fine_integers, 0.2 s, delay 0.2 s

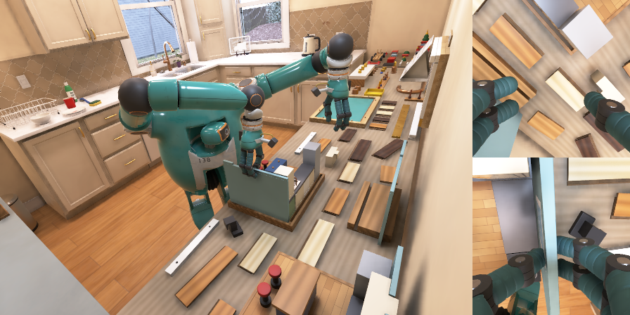R 396 49 197, 5 -12 -99, 50 -86 13, 2, tips 0 -12 145, 12 8 146, -12 8 146. L 404 363 279, -1 -1 -100, -96 27 1, 58, tips 0 38 145, 12 -37 146, -12 -37 146. Base. Camera 987 -213 639, -81 29 -51, 41 90 -13
39624,4905,19664,29050,7836,308,240,0,-1171,14487,1151,782,14555,-1152,776,14580,40401,36318,27909,18899,-24984,4,5798,0,3806,14536,1152,-3715,14633,-1151,-3690,14649,0,0,0

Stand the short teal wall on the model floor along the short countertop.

39090,4723,18831,29059,7831,554,0,0,848,13419,1152,-619,13910,-1152,-578,13965,40384,36314,27926,18899,-24988,5,5819,0,3801,14539,1152,-3666,14638,-1152,-3707,14653,1,6,-3
